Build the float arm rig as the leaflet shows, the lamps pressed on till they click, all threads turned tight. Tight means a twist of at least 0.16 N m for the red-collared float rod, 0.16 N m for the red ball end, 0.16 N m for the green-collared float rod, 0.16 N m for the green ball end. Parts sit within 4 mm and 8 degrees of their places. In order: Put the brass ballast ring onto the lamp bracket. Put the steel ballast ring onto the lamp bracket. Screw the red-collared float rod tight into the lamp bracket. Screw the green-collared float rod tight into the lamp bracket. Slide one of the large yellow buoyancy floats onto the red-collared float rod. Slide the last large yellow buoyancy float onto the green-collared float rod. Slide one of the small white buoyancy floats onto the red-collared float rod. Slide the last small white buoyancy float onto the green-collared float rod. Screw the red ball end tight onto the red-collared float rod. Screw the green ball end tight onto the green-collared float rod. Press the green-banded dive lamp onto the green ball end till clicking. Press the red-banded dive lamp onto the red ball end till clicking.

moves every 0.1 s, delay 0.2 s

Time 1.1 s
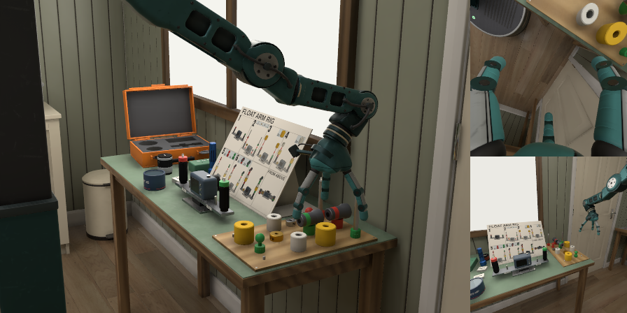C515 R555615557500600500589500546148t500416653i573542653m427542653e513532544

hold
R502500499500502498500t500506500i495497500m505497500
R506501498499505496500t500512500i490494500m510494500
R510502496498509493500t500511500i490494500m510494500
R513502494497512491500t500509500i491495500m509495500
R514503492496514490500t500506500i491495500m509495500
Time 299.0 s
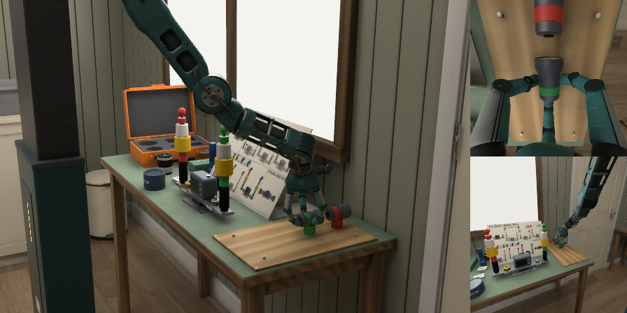C515 R550646619512599507500507400034t500475652i523513651m479512651e488555592

R499469502500500499500i461477471m537479472
R496458504t500533480i461477470m537479471
R489452508500499499500t500535479i459476467m539478469
R483451512499499498500t500536477i457475464m541477466
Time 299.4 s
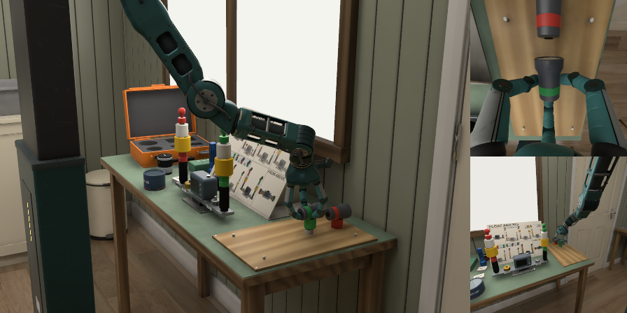C515 R550637619513599507500507400034t500476652i523513651m479512651e479560591

R477454515499499497500
R472456516499499497500
R469458516499499497500
R467460515500499497500
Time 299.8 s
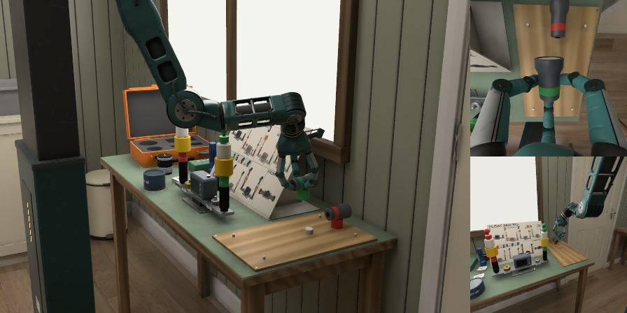C515 R542617624516599506501506400034t500476651i523513651m479512651e466565592

R465461513500499498500
R464462512500500498500
R464463511500500498500
R462463511501500499500
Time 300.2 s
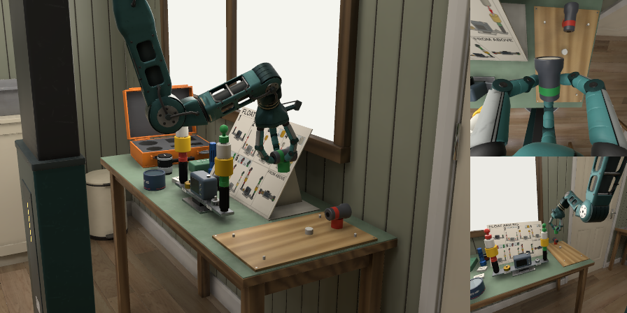C515 R527601630519598505502504400033t500476651i523513651m479512651e456568592

R461464511
R461465512501501500500
R462465514502501501500
R462467517502501503500
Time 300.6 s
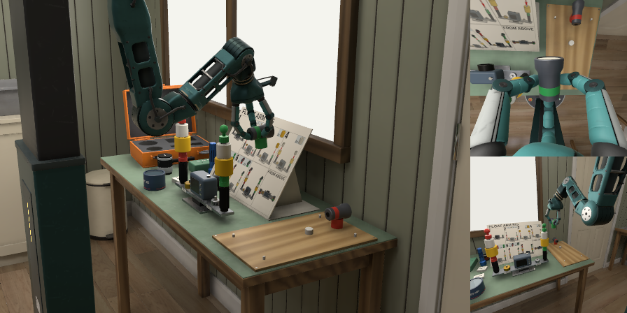C515 R511585635521598506502505400033t500476651i523513651m479512651e450569592

R466471519501501504500
R474477520501501505500i458474464
R482484518501501505500i458474464
R488490513500501504500i458474464
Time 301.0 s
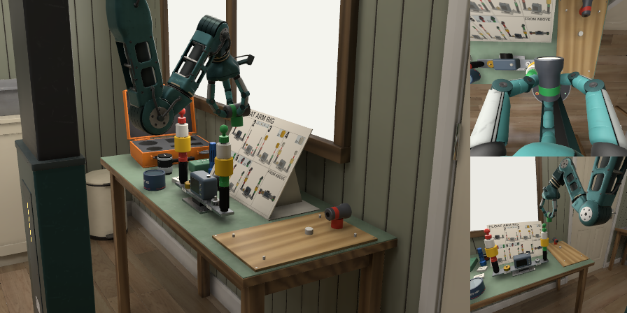C515 R496572642518598507500507400033t500476651i523513651m479512651e453568597

R492495508i458474464
R495499504500500502500i458474464
Ri458474464m540477467
Ri458474464
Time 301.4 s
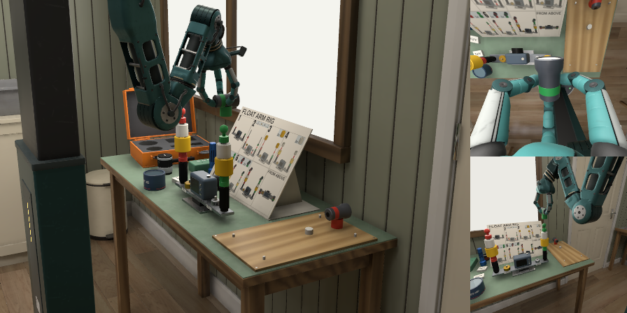C515 R491569647513599507498507400033t500476651i523513651m479512651e455567600

Ri458474464
Ri458474464
Ri458474464
Ri458474464
Ri458473464
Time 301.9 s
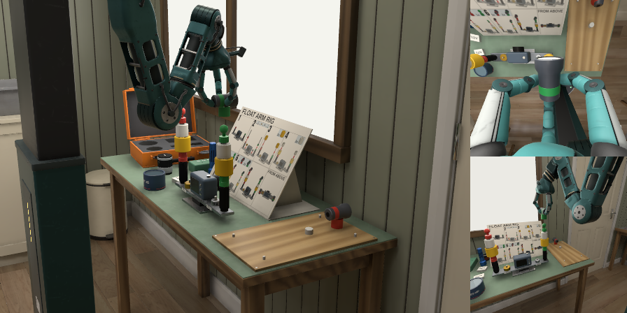C515 R490569647512599507498507400033t500476651i523513651m479512651e455567600

R499500500i458473464
Ri458473464m540478467
R500500500i458473464m540478467
Ri458473464m540478467
Ri458473464m541478467
R500501500i458473464m541478467
R500508500499500500500i458473464m541478467
R500515500i458473464m541478467
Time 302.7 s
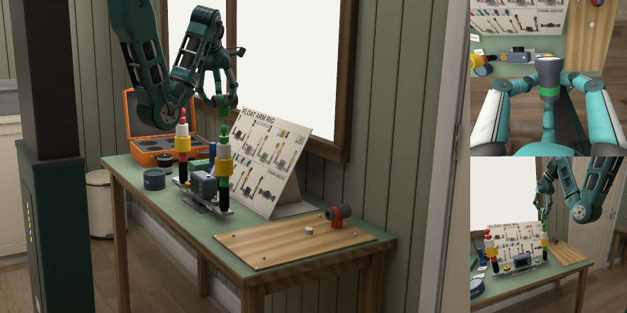C515 R490569647512599507498507400033t500476651i523513651m479512651e455567600

R500519500500501499500t501536477i458473464m541478467
R500519500t501536477i458473464m540478467
R500517500t501536477i458473464m540478467
R500513500t501536477i458473464m540478467
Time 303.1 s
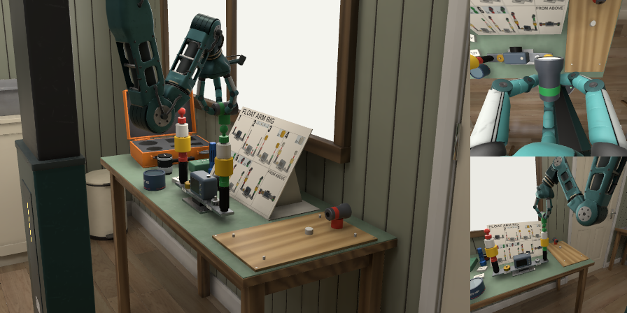C515 R490576647513599506497506400033t500476651i523513651m479512651e451568597

R500509500500500500500t501536477i458473463m540478467
R501506500t501536477i458473463m540478467
R501503500t501536477i458473463m540478467
Rt501536477i458473464m540478468
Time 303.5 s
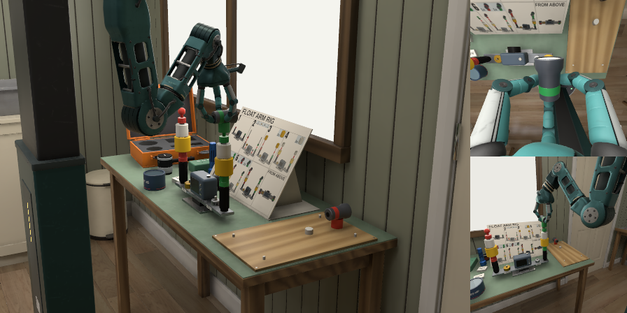C515 R490581647513599506498507400033t500476651i523513651m479512651e446569593

Rt501536477i458473464m540478468
Rt501536477i458473463m540478468
R501503500t501536477i458473463m540478468
R500506500t501536477i458473463m540478468
R500510500t501536477i458473463m540478468
R500514500t501536477i458473463m540478468
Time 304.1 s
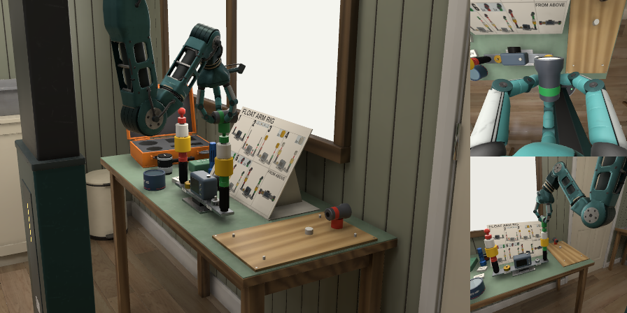C515 R490581647513599507498507400033t500476651i523513651m479512651e446569593

R501517500i458476466m541477466
R501517500
R502517500
R502517501
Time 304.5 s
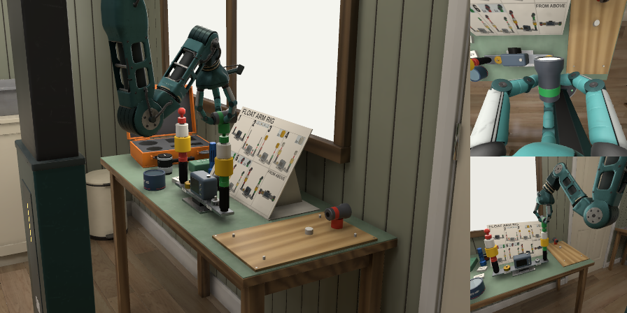C515 R490582647515599508498509400033t500476651i523513650m480512650e445569591

hold
hold
R502511500
R502505500
R502501501
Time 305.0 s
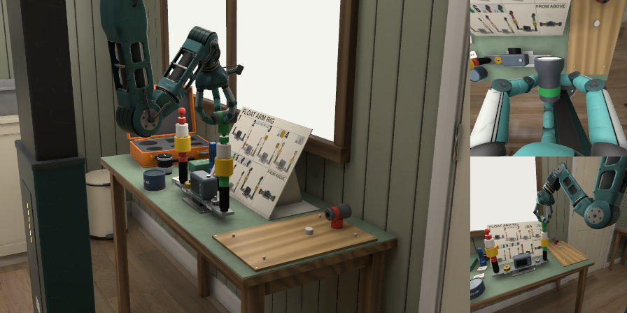C515 R490582647515599508498509400033t500476651i523513650m480511650e445569591

R502498501
R501497500
R501497500
hold
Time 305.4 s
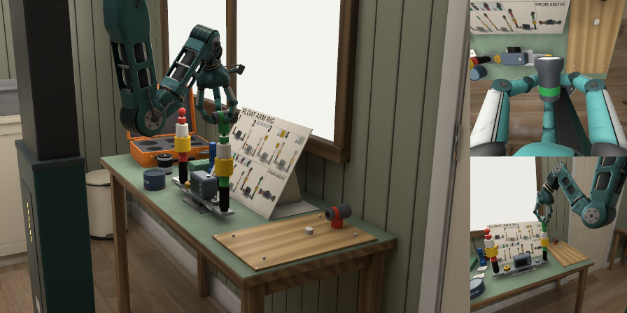C515 R490581647513599506498506400033t500476651i523513651m480511650e446569593

hold
R501499500
R501501500t500528485i465480477m532481477
Rt500510496i487492495m512493495
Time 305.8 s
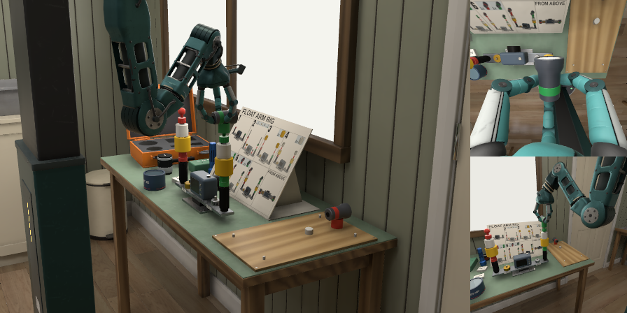C515 R490581647512599506498506400033t500476651i523513651m480511650e446569593

Rt500499500i500500501m500500501
Rt500499500i501500500m499500500
Rt500499500i501501500m499500500
Rt500499499i501501499m499501499
Rt500495500i504503500m495503500
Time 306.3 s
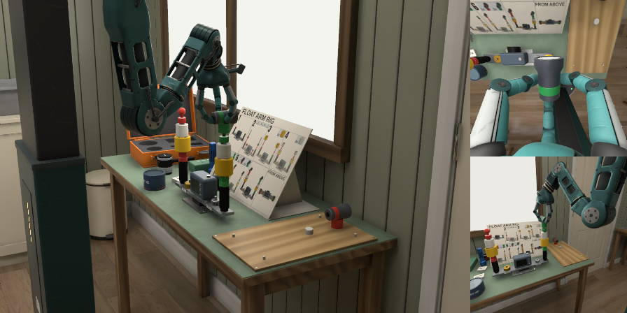C515 R490581647513599506498507400038t500473652i525515652m478513651e446569593

Rt500490500i508505500m490506501
Rt500490501i508504501m489506502
Rt500494501i504502501m494504501
R499498500
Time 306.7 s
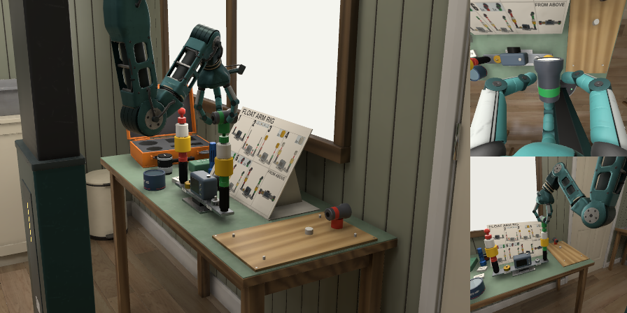C515 R490581647513599506498507400056t500464652i532518652m469518652e446569593

R499489500
R500480500t500502500i498499500m502499500
R504477500t500507499i491495498m508495498
R509479499501500498500t500502500i498499500m501499500
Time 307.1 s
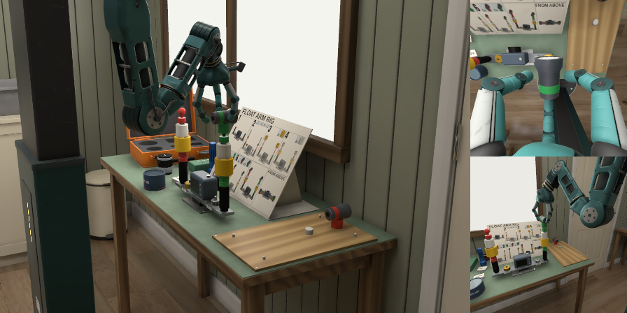C515 R490577647513599506498507400059t500462652i533519652m467519652e449569595

R520484494501499495500t500508498i490494497m509495498
R533490489501498493500t500498501i503502501m497502501
R544498488500497493500
R550505490498497494500
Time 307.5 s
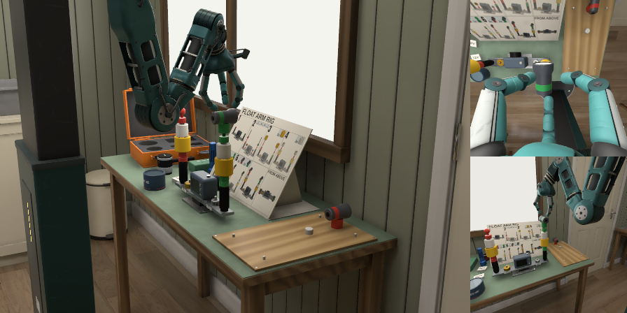C515 R498570645519598508500508400044t500469651i526515651m474515651e455567599

R553509493497497496500t500498500
R553512495498497497500
R552514496498498499500
R551515495498498500500
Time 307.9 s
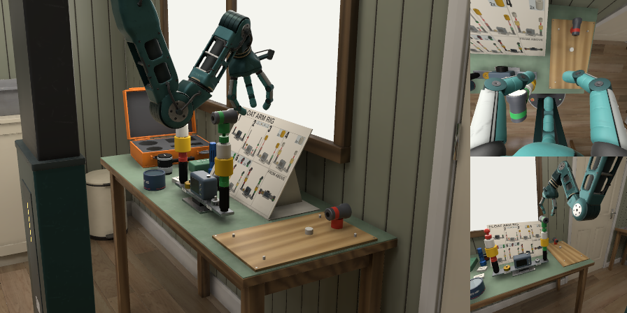C515 R520573641524597506505505400055t500464653i531518652m469518652e465565599

R551515494498498501500
R551516494499498502500
R551518492499498502500
R550520491500498503500
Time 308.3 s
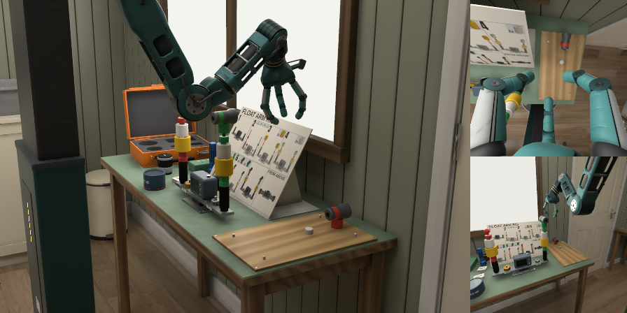C515 R542580639522597504507503400055t500464652i531518652m469518652e478559600

R548523490500499504500
R545526488501499504500
R539531487501499503500
R532535488501500503500
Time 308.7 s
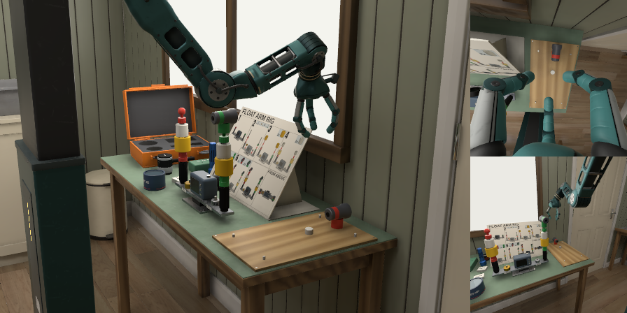C515 R562590634516599505510503401055t500464652i531518652m469518652e493550599

R520534492501500502500
R510529495
R503518499
R500506500
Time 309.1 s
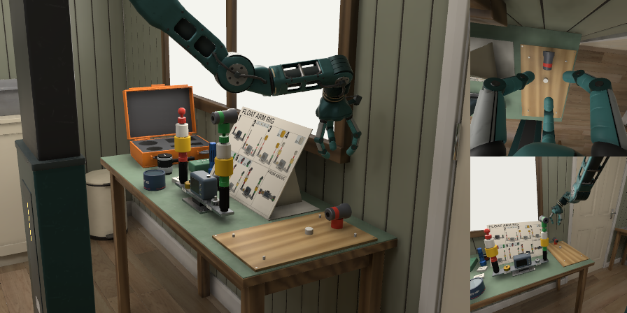C515 R572603630512599506510505401055t500464652i531518652m469518652e502542598

hold
hold
hold
R500504500e501504500
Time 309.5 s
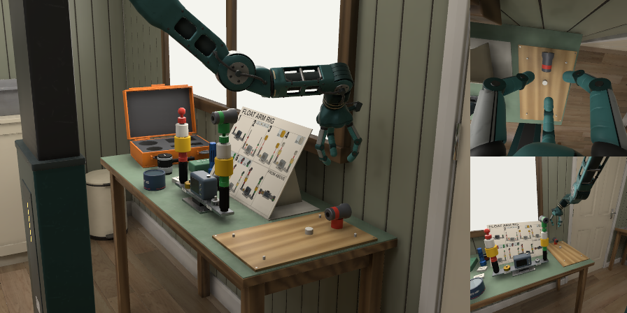C515 R572605630513599506510505401055t500464652i531518652m469518652e502542598

R500511500e501511500
R500518500e501518500
R500524500e501520500
R500526500e501520500
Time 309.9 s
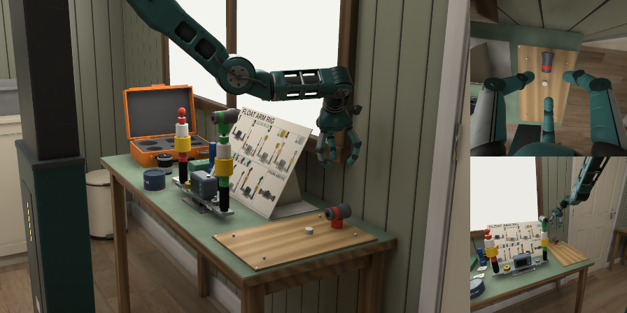C515 R572609630513599506510505401055t500464652i531518652m469518652e502547598

R500523500e501520500
R500520500e501520500
R500519500e500520500
R500519500e500520500
